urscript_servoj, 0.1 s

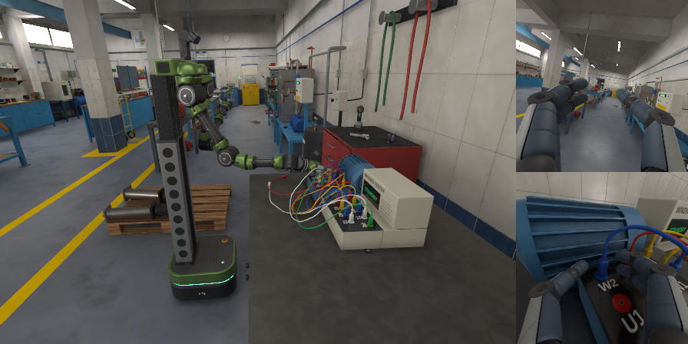R joints 21 24 70 59 -34 25, 800 -472 1039, 84 -53 -13, -50 -84 20, 40, tips 0 -29 145, 12 28 146, -12 28 146. L joints 70 -8 136 -141 18 -134, 205 691 1329, -18 89 42, 98 15 11, 40, tips 0 29 146, 12 -28 147, -12 -28 146. Torso joints 682. Base. Camera 336 -1722 1531, 5 94 -35, 100 -7 -3
servoj([0.3718, 0.4195, 1.2234, 1.0320, -0.5927, 0.4296]) # right
rq_move(175) # right
set_thumb([0.000, -0.029, 0.145]) # right
set_index([0.012, 0.028, 0.146]) # right
set_middle([-0.012, 0.028, 0.146]) # right
servoj([1.2251, -0.1437, 2.3765, -2.4550, 0.3215, -2.3467]) # left
rq_move(174) # left
set_thumb([0.000, 0.029, 0.146]) # left
set_index([0.012, -0.028, 0.147]) # left
set_middle([-0.012, -0.028, 0.146]) # left
set_torso([0.682])
set_base([0.000, 0.000, 0.0000])

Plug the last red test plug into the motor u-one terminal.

servoj([0.3693, 0.4149, 1.2266, 1.0365, -0.5836, 0.4268]) # right
rq_move(174) # right
set_index([0.012, 0.028, 0.147]) # right
set_thumb([0.000, 0.029, 0.145]) # left
set_middle([-0.012, -0.029, 0.146]) # left
set_base([0.000, 0.000, 0.0001])
